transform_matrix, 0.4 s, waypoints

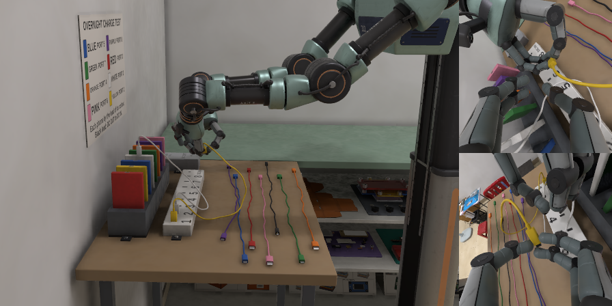R 586 3 1003, -4 72 -70, 86 -32 -39, 3, tips 0 -11 130, 12 13 131, -12 4 129. L 635 32 1036, 5 -72 -70, -58 55 -61, 20, tips 0 19 145, 12 -18 147, -12 -18 147. Base. Camera 640 1396 1398, -8 -96 -27, -100 8 1
right matrix: 0.501 0.864 -0.042 0.586 0.617 -0.323 0.718 0.003 0.607 -0.386 -0.695 1.003; gripper: 0.003; thumb: 0.000 -0.011 0.130; index: 0.012 0.013 0.131; middle: -0.012 0.004 0.129
left matrix: -0.813 -0.579 0.052 0.635 -0.434 0.546 -0.717 0.032 0.387 -0.606 -0.695 1.036; gripper: 0.020; thumb: 0.000 0.019 0.145; index: 0.012 -0.018 0.147; middle: -0.012 -0.018 0.147
base: 0.000 0.000 0.000

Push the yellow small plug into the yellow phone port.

right matrix: 0.502 0.864 -0.042 0.586 0.617 -0.323 0.717 0.003 0.606 -0.386 -0.695 1.002; gripper: 0.000; thumb: 0.000 -0.008 0.128; index: 0.012 0.005 0.128; middle: -0.012 0.004 0.128
left matrix: -0.807 -0.574 0.140 0.598 -0.444 0.432 -0.785 0.029 0.390 -0.696 -0.603 1.030; thumb: 0.000 0.019 0.146
